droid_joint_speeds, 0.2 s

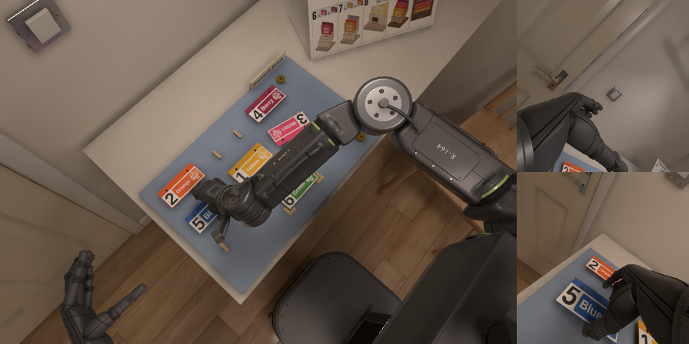R joints 97 4 -114 88 56 -59 104, 545 97 52, 0 15 -99, 100 1 0, 43, tips 13 1 105, 13 77 105, 5 36 62, -8 34 56, -18 33 50. L joints 10 57 17 115 102 -42 63, 506 291 340, 25 -97 1, -97 -25 1, 81, tips 13 10 103, 18 -89 104, 3 -89 105, -11 -90 102, -24 -88 86. Torso joints 696. Camera 342 179 868, 20 -26 -94, -74 -67 3

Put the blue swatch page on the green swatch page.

[-0.01, -0.01, 0.00, -0.02, 0.00, 0.00, 0.00, 0.47, 0.000, 0.000, 0.000, 0.000, 0.000, 0.000, 0.000, 0.000, 0.000, 0.000, 0.000, 0.000, 0.000, 0.000, 0.000, 0.00, 0.00, 0.00, -0.01, 0.01, 0.00, -0.01, 0.00, 0.000, 0.000, 0.000, 0.000, 0.000, 0.000, 0.000, 0.000, 0.000, 0.000, 0.000, 0.000, 0.000, 0.000, 0.000, 0.000]
